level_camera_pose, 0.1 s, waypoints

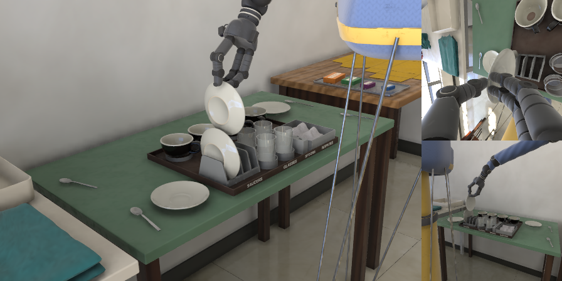R 18 336 1266, -41 82 -41, 59 58 57, 0, tips 0 -18 175, 15 4 176, -15 3 175. Base. Camera 618, -2 37 93, 100 5 0
R504584566459582459559558557000t500500500i500500500m500500500 B500500500

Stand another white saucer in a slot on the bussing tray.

R505592566459581459559558557000t500516494i500485492m500484490
